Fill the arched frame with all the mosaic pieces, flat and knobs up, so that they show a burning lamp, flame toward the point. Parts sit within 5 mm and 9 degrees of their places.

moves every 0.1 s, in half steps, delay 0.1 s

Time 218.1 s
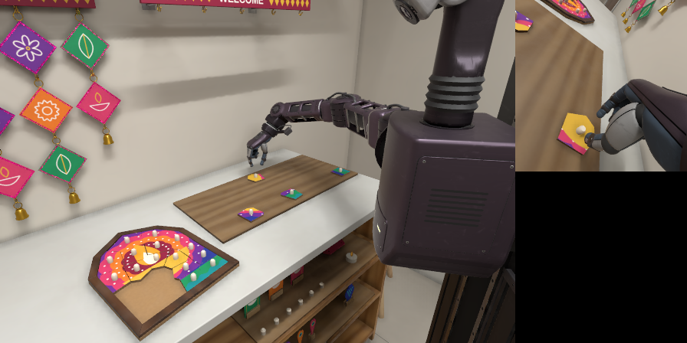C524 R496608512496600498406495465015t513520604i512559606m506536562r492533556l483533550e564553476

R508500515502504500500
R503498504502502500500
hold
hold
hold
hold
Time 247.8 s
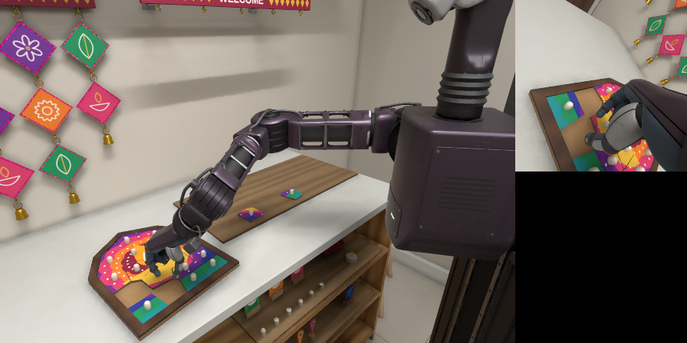C524 R452607371495600501402495518015t513520604i513558606m505537562r492534555l482533550e506552425

R562500606500490498500
R565498614500490500500
R565498614502490500500e574488617
R565498614502490498500e585488609
R567498615502490498500e598488605
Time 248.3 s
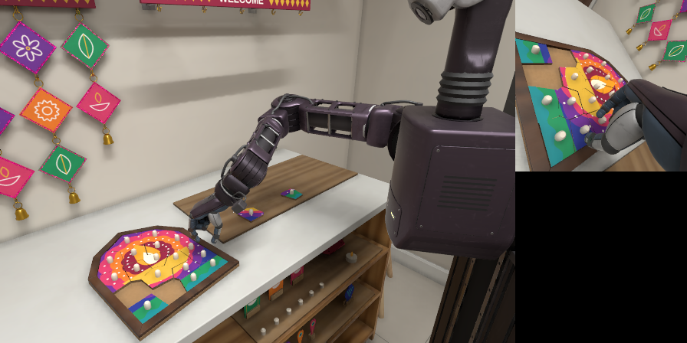C524 R468607400495600500401495509015t513520604i513558606m505537562r492534555l482533550e519549455

R565500616500490500500e613494599
R565500614500490500500e622494585
R565500612502490498500
R565496612502490498500
R560500604500490500500
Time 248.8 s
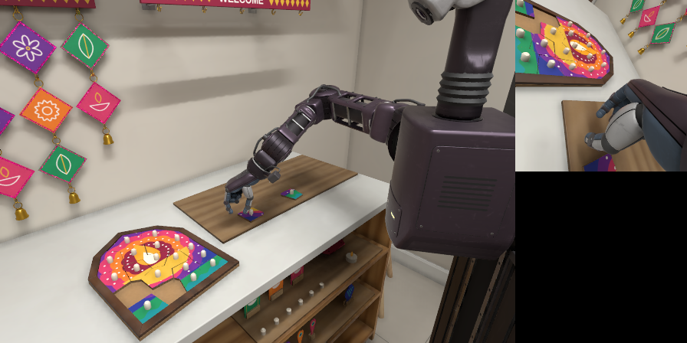C524 R485607430495600500400495500015t513520604i513558606m505537562r492534555l482533550e549547479

R552500591500492500500
R538500569
R525498545502496500500
R514498524
R505500509
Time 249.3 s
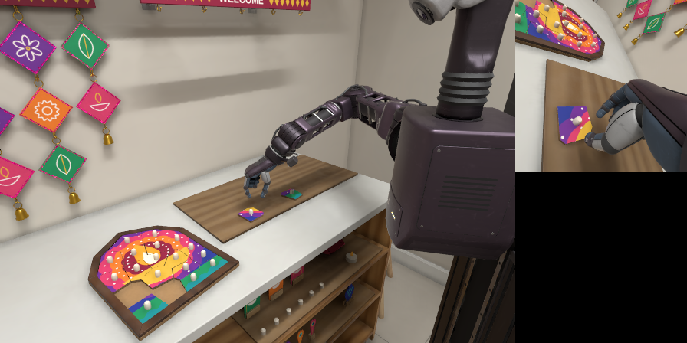C524 R495607449495600500400495494015t513520604i513558606m505537562r492534555l482533550e575549486

hold
hold
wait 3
R499500496
hold
hold
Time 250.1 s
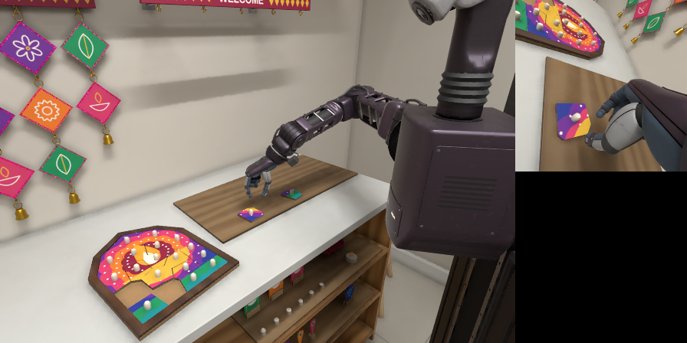C524 R495607450495600500400495494015t513520604i513558606m505537562r492534555l482533550e576549486

hold
R490508489
R481520481t500501500i500498500
R478528477500500498500i500499500
R481530481e463502497
R488530486t500502500i500497500r500500499e473502496
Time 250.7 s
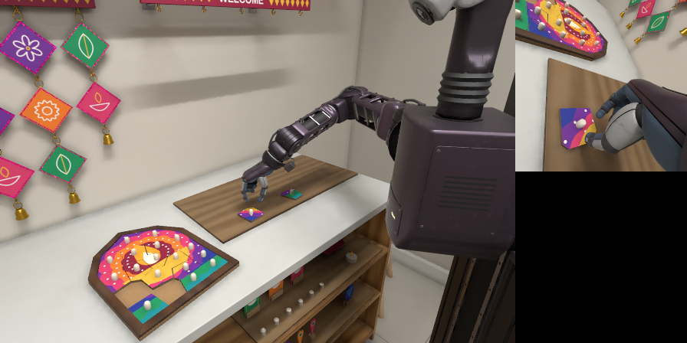C524 R492611447496600500400496494014t513521604i513557606m505537562r492534555l482533550e571550486

R495530493t499500500i500499500r499500500
R499522496t500502500i500497499r500500499
R500514498t500501500i499500500r500500501
hold
hold
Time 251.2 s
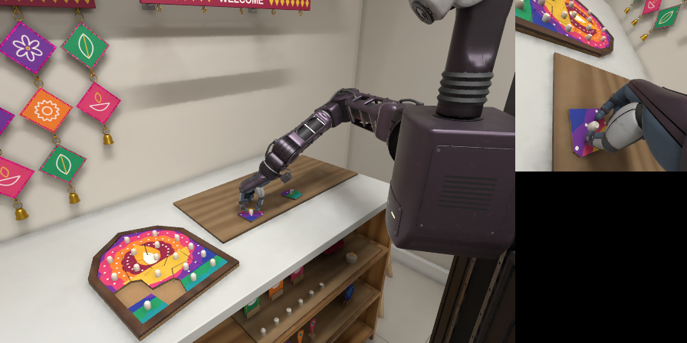C524 R491618445496600500400496494011t513523604i513555605m505537562r492534555l482533550e566551485

hold
Rt500504500i501494500
hold
Rt500504500i501493500
Rt500504500i501494500
Rt500504500i501494500
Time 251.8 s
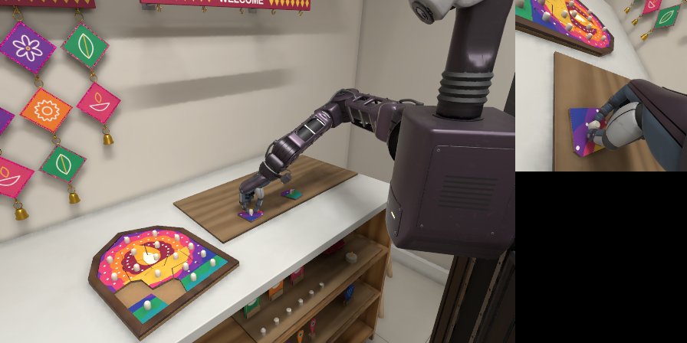C524 R491618445496600500400496494005t513526604i513550606m505537562r492534556l482533550e566551485

Rt500502499i500496498r500500499
R500496498i500497498m500500499r500500498l500500499
R500490498
R500480498m500500498
R502470498
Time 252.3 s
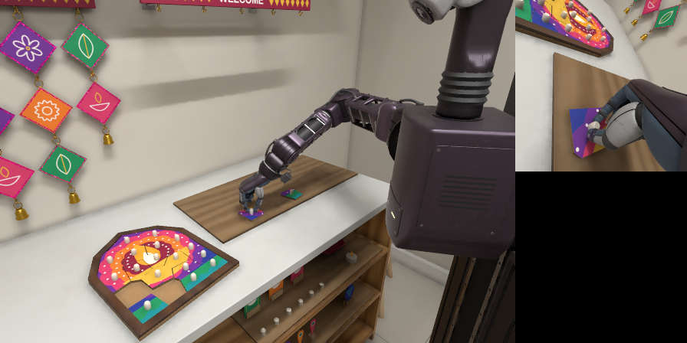C524 R491617445496600500400496494004t512526604i513548605m505537561r492534554l482533549e566551485

R502466498
R502466498
R500476498
R500488498
hold
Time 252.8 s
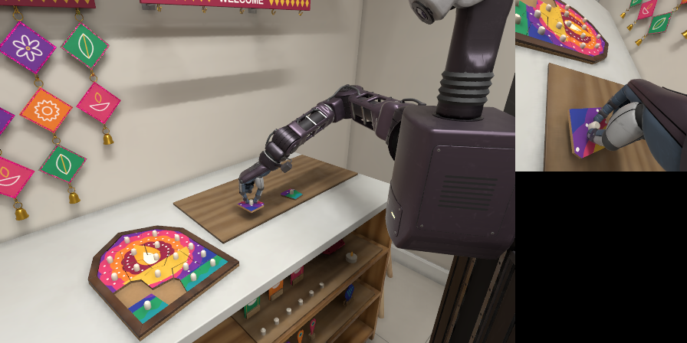C524 R491610445496600500400496494004t512526604i513548605m505537560r492534554l482533549e568549486

hold
R487500482
R472500464498500500500
R453500442496498501500
R441500426494498501500e413492474
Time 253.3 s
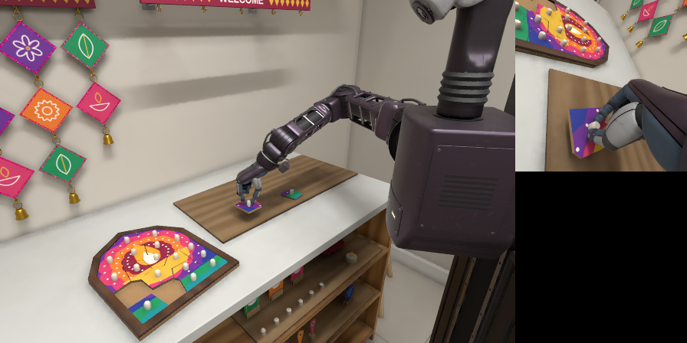C524 R488609442496600499400496494004t512526604i513548605m505537560r492534554l482533549e564548485

R428498411494498501500e395494459
R423500404494500501500e391498447
R420500398494498501500
R420496398492498501500
R420496398492498501500
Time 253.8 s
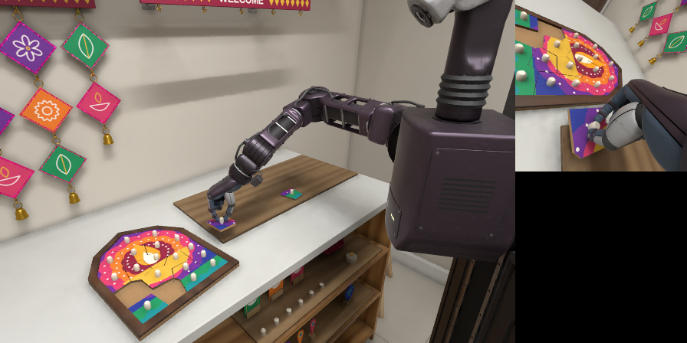C524 R470609419496600494400496493004t512526604i513548605m505537560r492534554l482533549e538548473

R421498400492498501500
R420500398494498501500e422508412
R421500400494500503500e428504405
R420498398492500503500
R421500402492498501500
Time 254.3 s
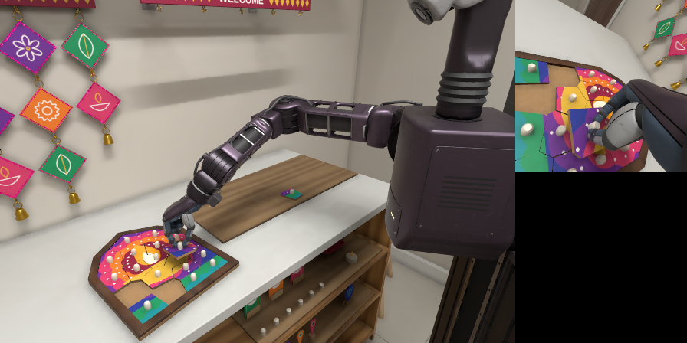C524 R448609393496599487400495492004t512526604i513548605m505537560r492534554l482533549e516550451

R431504415494498501500
R445510431496498503500
R461510451
R476510471498500502500
R488504488
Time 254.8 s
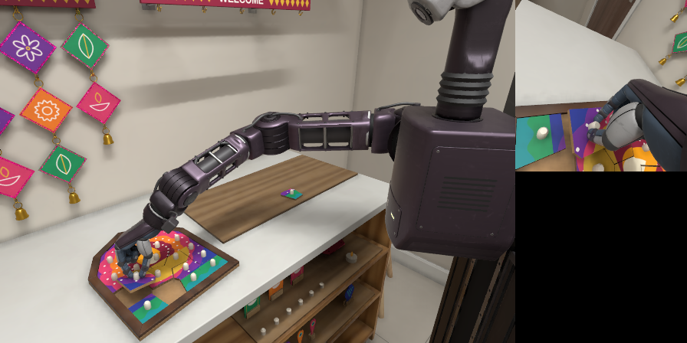C524 R432611372497598483401495490004t512526604i513548605m505537560r492534554l482533549e506555427

hold
R500500500
hold
hold
R500504500500502498500
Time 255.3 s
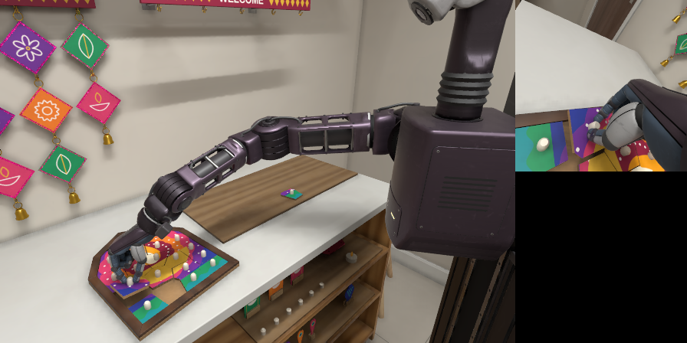C524 R431612370496598482401494490004t512526604i513548605m505537560r492534554l482533549e506557424

R498510500499502496500
R498512500499502496500
R500512500
R502512498
R502510498
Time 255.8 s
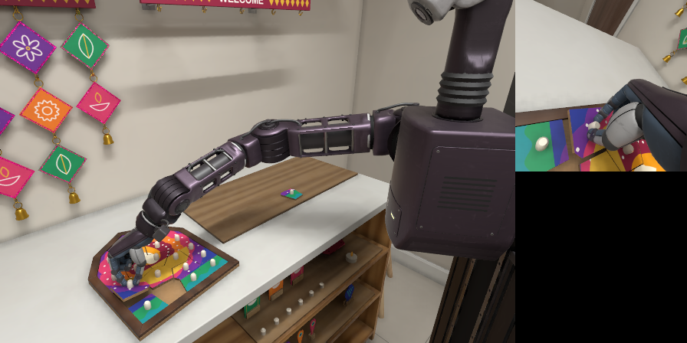C524 R430614371498598481400496492004t512526604i513548605m505537560r492534554l482533549e506558423

R502506500
R502502502
R503500504
R503500504
R502500502506500499500
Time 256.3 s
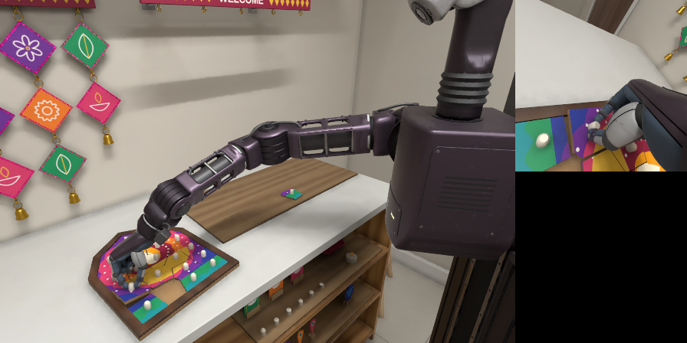C524 R430616371498598481400496492004t512526604i513548605m505537560r492534554l482533549e506559423

R502502498512500498500
R501504494516500498500
R499506494518500497500
R499504494520500497500
R501504496518500495500
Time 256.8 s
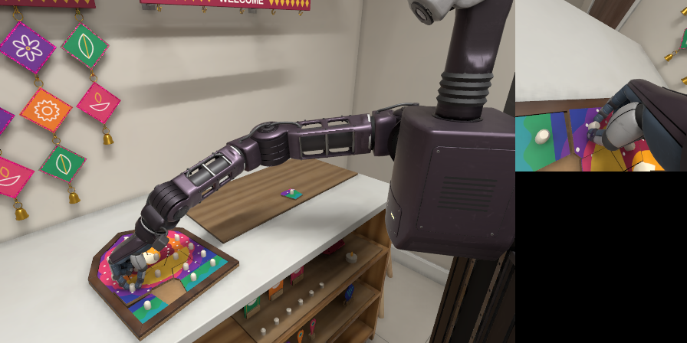C524 R430617371500600491400499491004t512526604i513548605m505537560r492534554l482533549e505559419

R501504494514500496500e500508474
R501502496508500499500
hold
R502500500502500500500
hold
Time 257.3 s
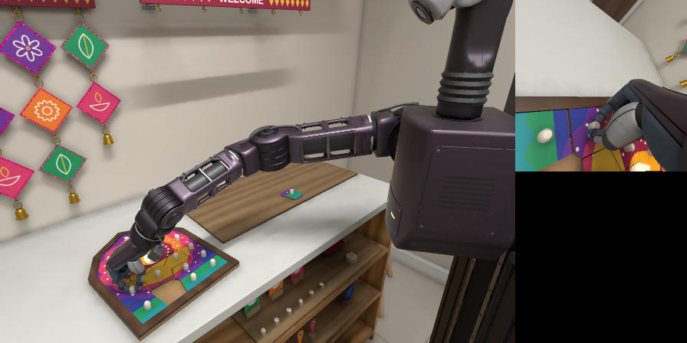C524 R430618371502600502400502492004t512526604i513548605m505537560r492534554l482533549e505559414

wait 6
Rt500501500i500499500
Rt500499500i500499500
Rt500498500i500502500
Rt500496500i499504500
Rt500495500i499505500
Rt500498500i499506500m500500501
R502498500i500505500
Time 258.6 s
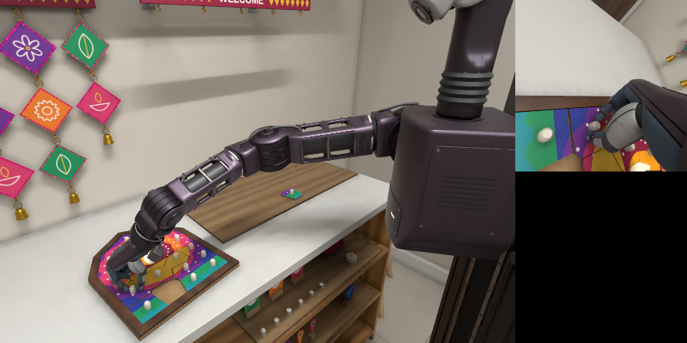C524 R430618371502600502400502492009t512522604i513551605m505537560r492534554l482533549e505559413

Rr500500501l500500501
Rm500500501
Rm500500501
R502494498t500498500i499502500m500500501
R502484498e501502504
R502470502499500504500i500502500e501500518
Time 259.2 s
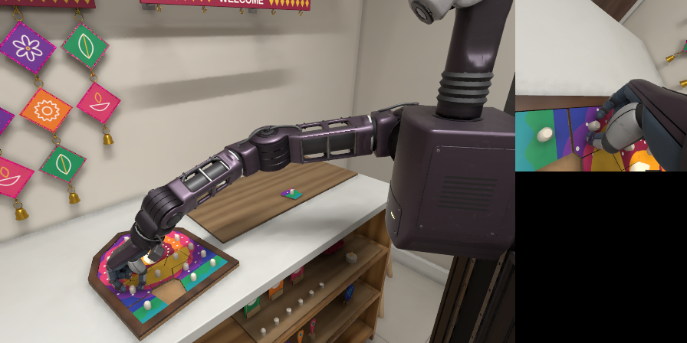C524 R430618371502600502400502492013t512522604i513557605m505537562r492534555l482533550e505559414

R507462503496500511500e504494538
R516458512496500513500
R530464524
R528476526
R516488514
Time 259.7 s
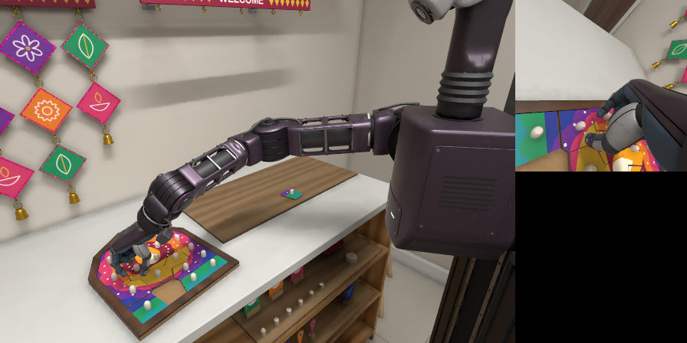C524 R433609373495600500400495492015t512520604i513558606m505537562r492534555l482533550e506557424

R504496501500500500500
hold
hold
hold
R516500514
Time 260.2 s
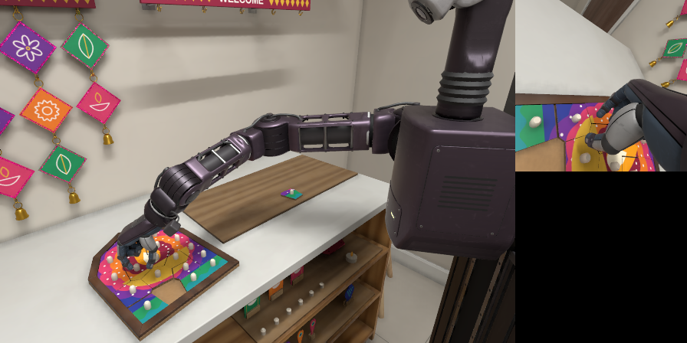C524 R435608375495600500400495492015t512520604i513559606m505537562r492534555l482533550e506556427

R533500534
R553498555
R567498571e538490593
R579500585e552490606
R587500594e564494608
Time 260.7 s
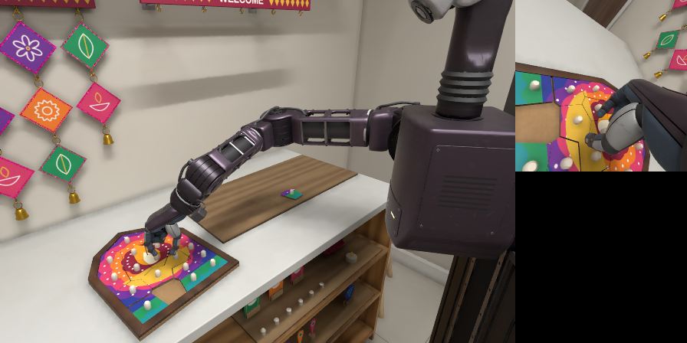C524 R447607388495600500400495492015t512520604i513559606m505537562r492534555l482533550e511555442

R589500596500502498500e576494606
R589500596e585492599
R591500598e594494591
R591500598e605494586
R591500598e617494578
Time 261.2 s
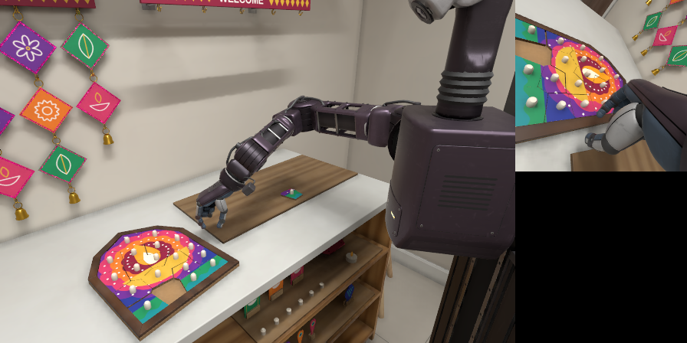C524 R470608414495600499400495493015t512520604i513559606m505537562r492534555l482533550e531553468

R589500596e623490567
R589500596
R589498598
R591500598502502498500
R591500598
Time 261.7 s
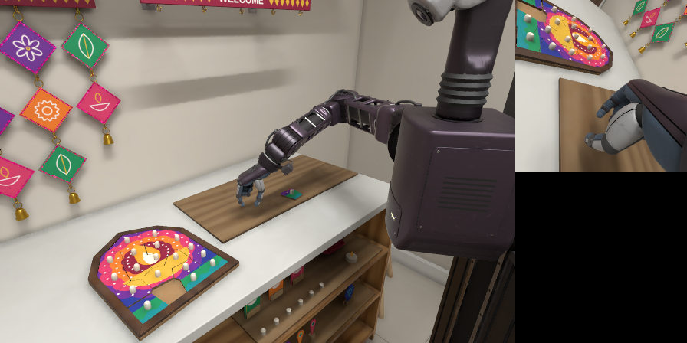C524 R493608440495600499400495493015t512520604i513559606m505537562r492534555l482533550e564552485

R589500596
R589500594500500500500
R589500598
R587500594
R575500584502502500500
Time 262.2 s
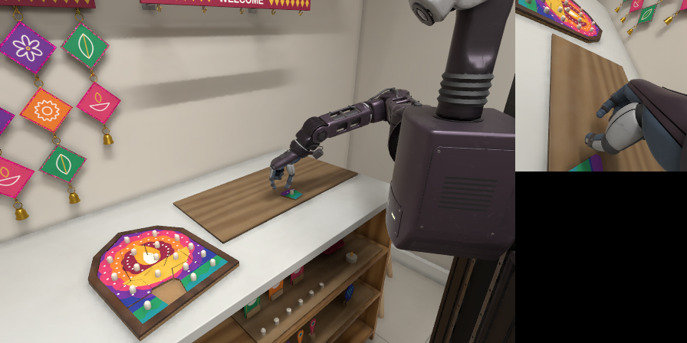C524 R516608466495600499400495493015t512520604i513559606m505537562r492534555l482533550e602552484

R560500568
R541500549e541502478
R527500530500500498500
R512500514
hold
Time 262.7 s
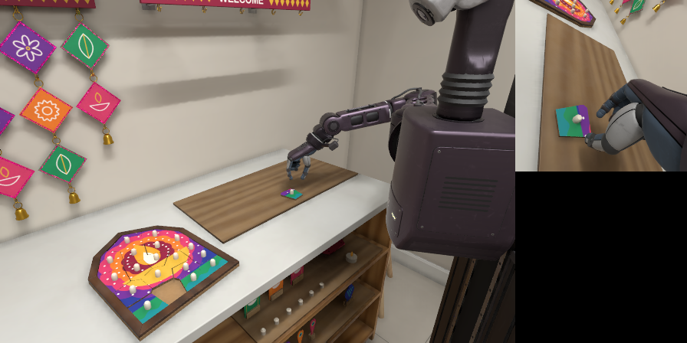C524 R529608480495600499400495494015t512520604i513559606m505537562r492534555l482533550e618551477

R500500498
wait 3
R497500496
R495500497
hold
hold
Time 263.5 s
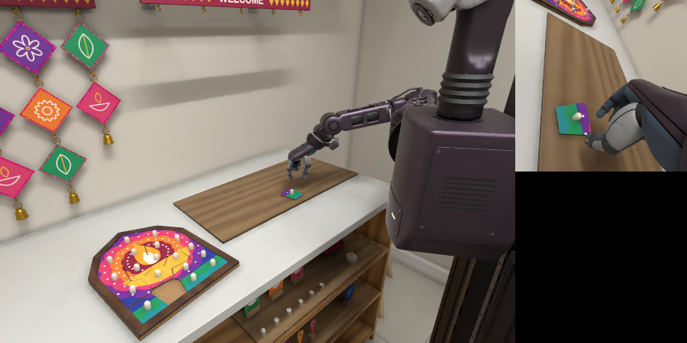C524 R529608480495600500400495494015t512520604i513559606m505537562r492534555l482533550e618551477

hold
R490508489
R479518481t501501500i500499500
R475526479t500502500i500497500m500500499
R479530481t500503500m500500501
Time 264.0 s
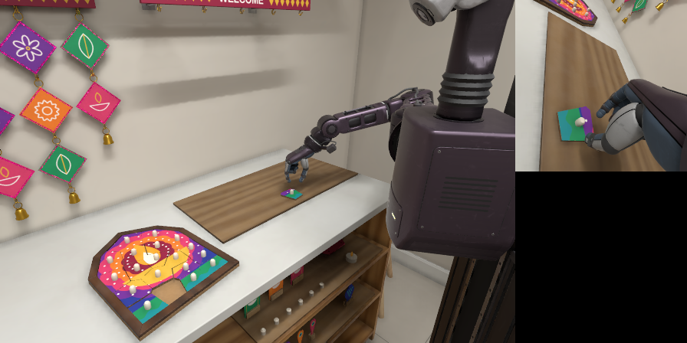C524 R526610478495600499400495494014t513520604i513558606m505537562r492534555l482533550e616551478

R486532486t500502500i500497499m500499500
R493530491t500499500i500499500m500500501
R497522496t500501500i500498500m500500499
R500514498i500498500r500500499l500500499
Rt500501500i500501500m499500500r500500501l500500501
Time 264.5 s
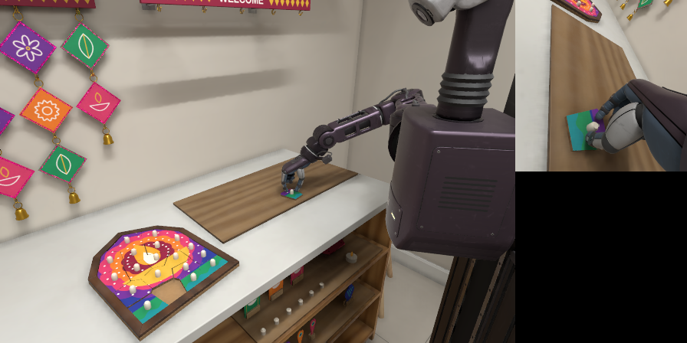C524 R524618475495600499400495494011t513522604i513555605m506537562r492534555l482533550e611552481

R500502498m500500501r500500501l500500501
Rm500500501
Rt500504500i500495500
Ri500495500
Rt500504500i500495500
Rt500504500i501495500
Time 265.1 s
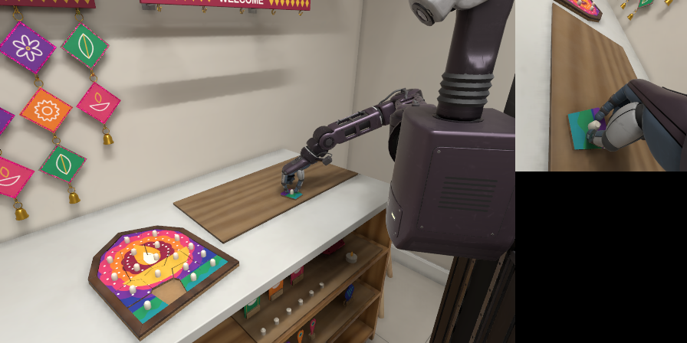C524 R524618476495600500400495494006t513526604i513552606m505537562r492534556l482533550e611552481

Rt500504500i501495500
Rt500501500i500498500
Rt500501499i500498498m500500499r500500499l501500499
Rm500500498r500500498
R500496498i500498499l500500498
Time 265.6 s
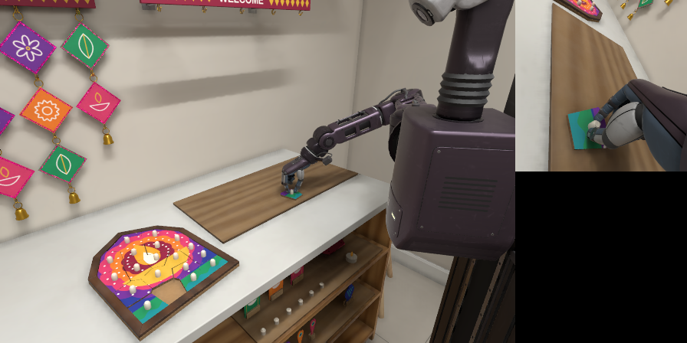C524 R524618475495600500400495494003t513527604i513549605m505537562r492534555l482533550e611552481

R500490498
R498480498
R498470498
R500466498
R500466498
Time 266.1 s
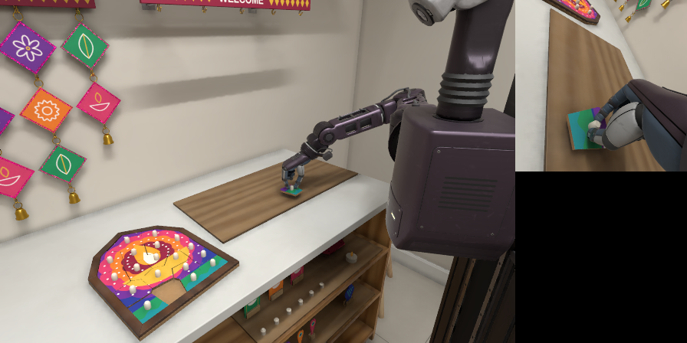C524 R524613476495600500400495494004t513527604i513549605m505537561r492534554l482533548e612551480

R500474498
hold
hold
hold
R487500482
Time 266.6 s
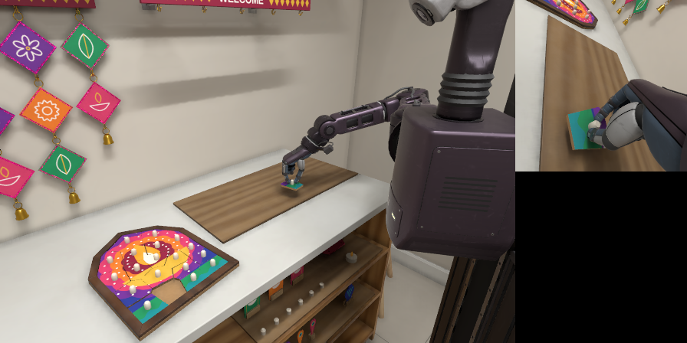C524 R524609476495600500400495494004t513527604i513549605m505537561r492534554l482533548e613551480

R472500464500500502500
R457500444
R447500427501500504500
R439500412501500506500
R434500405501500506500
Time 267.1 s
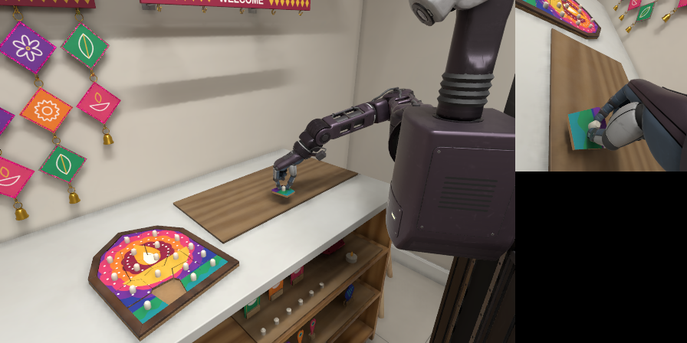C524 R515610463493600500400493494004t513527604i513549605m505537561r492534554l482533548e605552483

R429500401499500504500e384502521
R429498401499500504500e372498509
R429498399501500506500
R431500399501502506500
R431500399499502506500
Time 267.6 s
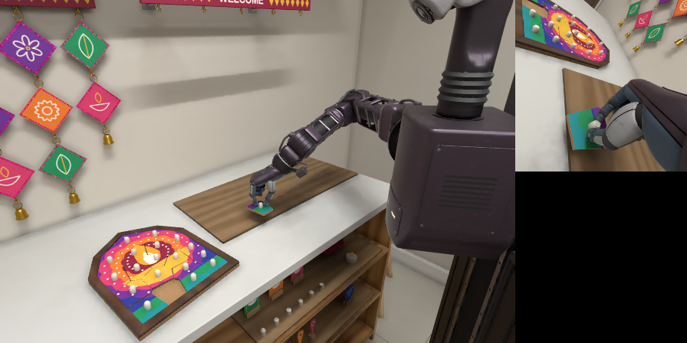C524 R496610437489599501401489494004t513527604i513549605m505537561r492534554l482533548e574552486

R431498401499500506500e373512460
R431498399501500506500e373510446
R431498401501500506500e384510438
R431500399499500506500e393512429
R431500401499500506500
